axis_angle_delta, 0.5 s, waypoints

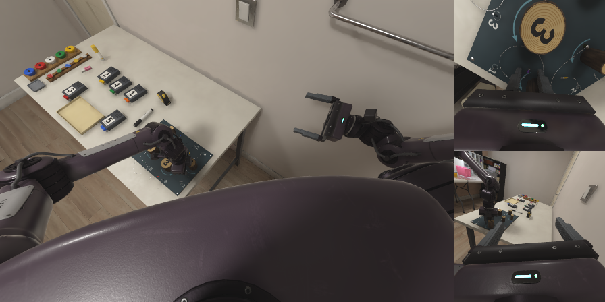R 392 -334 321, 59 80 -7, 77 -53 37, 110. L 413 113 18, 0 0 -100, 96 -28 0, 33. Base. Camera 113 -16 763, 42 -10 -90, -22 -97 0

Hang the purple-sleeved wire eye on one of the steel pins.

right position: 0.1 0.0 0.0
left position: 0.2 0.0 -0.2; rotation: -0.15 -0.18 -0.97 0.3; gripper: 0.0
base: 0.0 0.0 0.0
